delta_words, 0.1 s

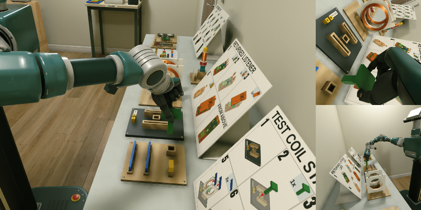R 54 378 578, 41 91 1, 4 -3 100, 25, tips 15 17 125, 15 71 126, 6 44 65, -9 40 58, -21 40 53. Base. Camera 526, 2 52 85, 100 -4 0

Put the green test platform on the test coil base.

R left 14 up 10 away 48 tipaway 0 close 15t500510499i501491498m500500498r500501499l500501499 B500500500
